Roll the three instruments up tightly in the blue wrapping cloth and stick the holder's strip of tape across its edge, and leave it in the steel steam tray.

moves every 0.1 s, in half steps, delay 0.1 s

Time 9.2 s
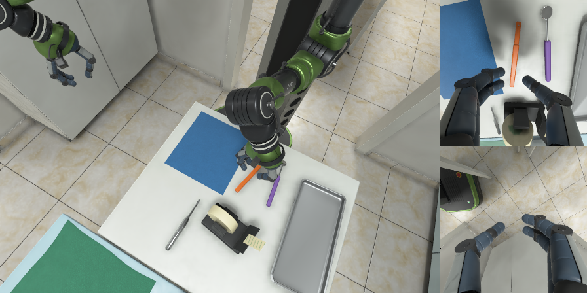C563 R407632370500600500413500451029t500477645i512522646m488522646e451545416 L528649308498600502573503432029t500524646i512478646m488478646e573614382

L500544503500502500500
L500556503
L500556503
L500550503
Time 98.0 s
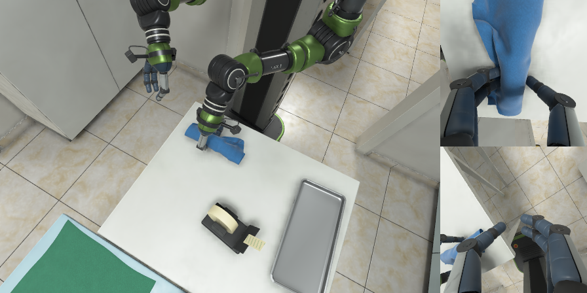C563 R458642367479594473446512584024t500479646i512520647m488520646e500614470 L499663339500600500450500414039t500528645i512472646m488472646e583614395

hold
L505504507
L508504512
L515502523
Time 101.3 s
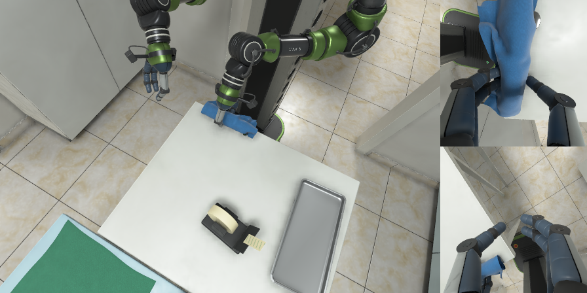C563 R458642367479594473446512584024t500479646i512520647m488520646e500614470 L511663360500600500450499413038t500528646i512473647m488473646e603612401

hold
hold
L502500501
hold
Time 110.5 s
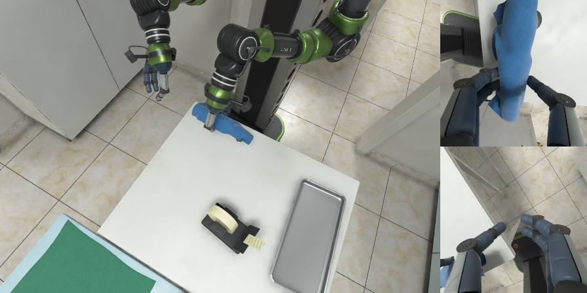C563 R458642367479594473446512584024t500479646i512520647m488520646e500614470 L504649347500600500450500413037t500529646i512475647m488475647e589614398

hold
hold
hold
hold
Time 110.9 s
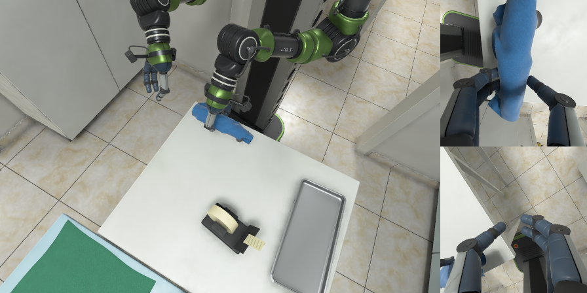C563 R458642367479594473446512584024t500479646i512520647m488520646e500614470 L504649347500600500450500413037t500529646i512475647m488475647e589614398

hold
hold
L502500501t500492498
Lt500496499i500504499m500504499
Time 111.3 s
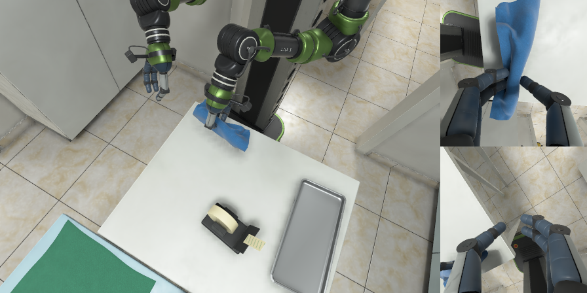C563 R458642367479594473446512584024t500479646i512520647m488520646e500614470 L504649347500600500450500413014t500516643i512485644m488485645e589614398

Lt500502503i500498502m500499502
Lt500505503i500496502m500497502
Lt500500501i500500501m500500501
Lt500500501i500499501m500499501
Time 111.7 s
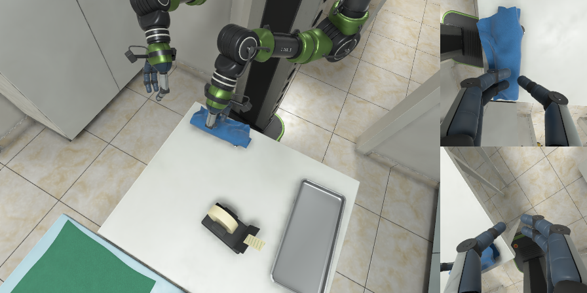C563 R458642367479594473446512584024t500479646i512520647m488520646e500614470 L504649347500600500450500413013t500516644i512486645m488486646e589614398

L500500503t500504501i500495501m500495501
L500502503t500515502i500484502m500485502
L501506506500498500500t500521501i500478501m500479501
L501508506500496500500t500518500i500481500m500482500
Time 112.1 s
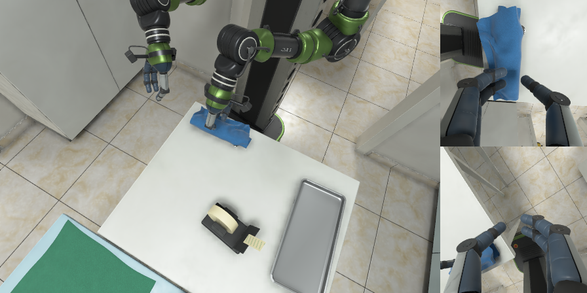C563 R458642367479594473446512584024t500479646i512520647m488520646e500614470 L504649347500600500450500413038t500528646i512473647m488473648e589614398

L501510508500494500500i500489499
L501512508m500495499
L501512508500494500500
L502512507t500501500
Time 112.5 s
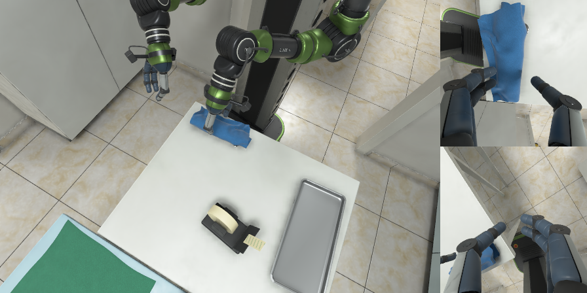C563 R458642367479594473446512584024t500479646i512520647m488520646e500614470 L504651348500600500453500412059t500539646i512463646m488463647e589614398

L501512508500494500500
L501514508
L501516508500496500500
L501518506499496502500
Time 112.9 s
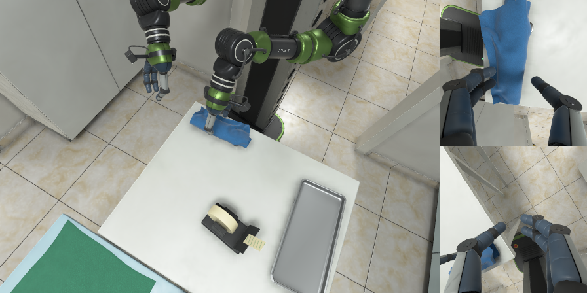C563 R458642367479594473446512584024t500479646i512520647m488520646e500614470 L504654349500600500455500411060t500539646i512462646m488462647e590614398

L502520504
L500524503
L500528503500498500500
L500528503
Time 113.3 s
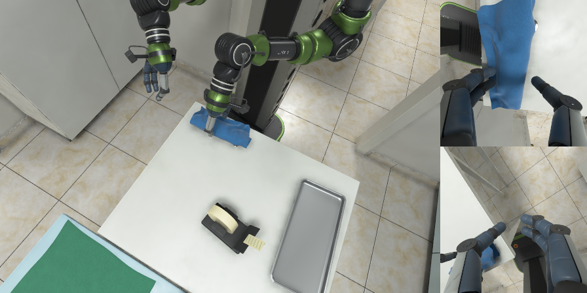C563 R458642367479594473446512584024t500479646i512520647m488520646e500614470 L504658350500600500457500410060t500539646i512462646m488462647e591614398

L502528501
L502526501
L502520501
L502514501
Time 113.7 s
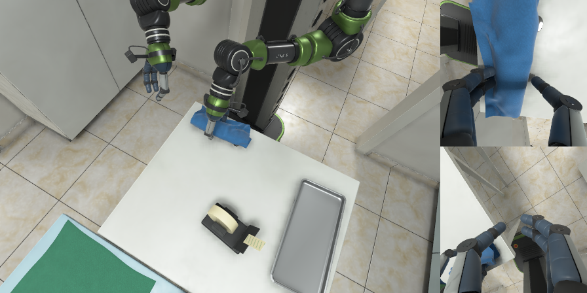C563 R458642367479594473446512584024t500479646i512520647m488520646e500614470 L504662350500600500457500410060t500539646i512462646m488462647e591614398

L502508501
hold
hold
L502504501500500500500
Li500499501
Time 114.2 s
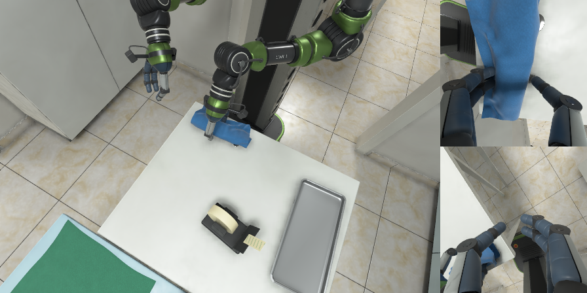C563 R458642367479594473446512584024t500479646i512520647m488520646e500614470 L504663350500600500457500410060t500539646i512462646m488462646e591614398

Lm500499501
Lt500492500i500507501m500507501
Lt500488500i500512500m500512500
Lt500488500i500512500m500512500
Lt500499500i500501500m500501500
Lt500495498i500504499m500503499
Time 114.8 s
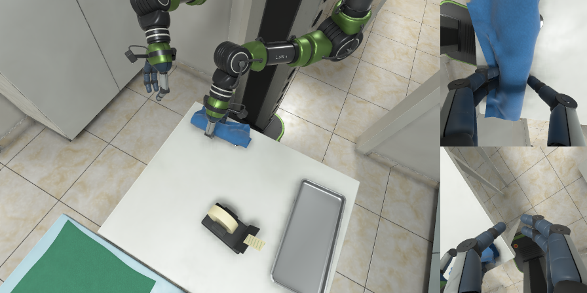C563 R458642367479594473446512584024t500479646i512520647m488520646e500614470 L504663350500600500457500410041t500529646i512471647m488471647e591614398

Lt500491498i500506499m500506499
Lt500489498i500508499m500508499
Lt500491498
hold
